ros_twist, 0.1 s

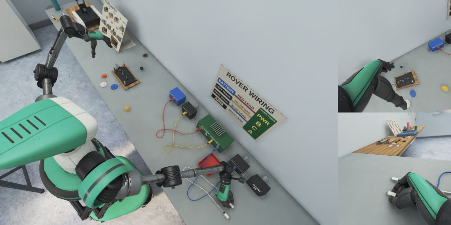R 406 -701 813, -2 -71 -71, -100 3 -1, 2, tips 16 34 125, 16 58 126, 6 43 73, -10 40 65, -21 39 59. L 476 359 1234, 0 0 -100, -100 0 0, 96, tips 15 12 123, 21 -106 124, 4 -106 125, -13 -107 122, -28 -104 102. Base. Camera 116 -448 1911, 40 32 -86, 66 -75 3

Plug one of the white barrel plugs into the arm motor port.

right_twist: {linear: {x: 0.000, y: 0.000, z: 0.000}, angular: {x: 0.00, y: 0.00, z: 0.00}}
right_gripper: {position: 0.000}
right_thumb: {thumb_x: 0.000, thumb_y: 0.000, thumb_z: 0.000}
right_index: {index_x: 0.000, index_y: 0.000, index_z: 0.000}
right_middle: {middle_x: 0.000, middle_y: 0.001, middle_z: -0.016}
right_ring: {ring_x: 0.000, ring_y: 0.000, ring_z: 0.000}
right_little: {little_x: 0.000, little_y: 0.000, little_z: 0.000}
left_twist: {linear: {x: 0.000, y: 0.000, z: 0.000}, angular: {x: 0.00, y: 0.00, z: 0.00}}
left_gripper: {position: 0.096}
left_thumb: {thumb_x: 0.000, thumb_y: 0.000, thumb_z: 0.000}
left_index: {index_x: 0.000, index_y: 0.000, index_z: 0.000}
left_middle: {middle_x: 0.000, middle_y: 0.000, middle_z: 0.000}
left_ring: {ring_x: 0.000, ring_y: 0.000, ring_z: 0.000}
left_little: {little_x: 0.000, little_y: 0.000, little_z: 0.000}
cmd_vel: {linear: {x: 0.000, y: 0.000}, angular: {z: 0.00}}
